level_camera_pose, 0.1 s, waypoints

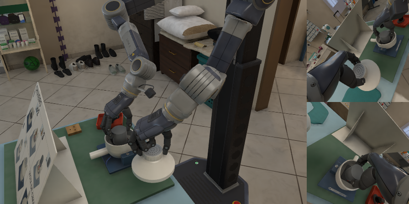R -139 546 713, -1 100 0, -88 -1 -48, 48, tips 15 15 124, 24 79 126, 7 78 126, -10 43 56, -22 41 51. L -19 460 514, 0 100 0, 99 0 -11, 48, tips 15 -13 124, 24 -76 125, 6 -77 126, -10 -43 56, -22 -41 51. Base. Camera 666, -2 52 86, 100 3 0
R465636428499600500412499452048t500500500i500500500m500500500r500500500l500500500 L495615379500600500599500489048t500500500i500500500m500500500r500500500l500500500 B500500500

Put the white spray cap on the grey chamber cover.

R465625430500600500412500452069t500490500i500509500m500510500r500498504l500499503 L495615379500600500599500489033t502475495i498513498m500514496r500501500
